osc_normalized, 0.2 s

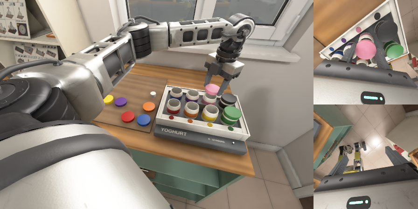R 310 -290 285, 0 0 -100, 0 -100 0, 110. L 533 182 141, -1 0 -100, -24 -97 0, 57. Base. Head 46 45. Camera 97 58 445, 49 50 -71, 72 -70 0

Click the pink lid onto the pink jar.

[0.000, 0.000, 0.000, 0.000, 0.000, 0.000, -1.00, 0.012, -0.008, -0.073, 0.000, 0.000, 0.000, 0.16, 0.000, 0.000, 0.000, 0.000, 0.000]
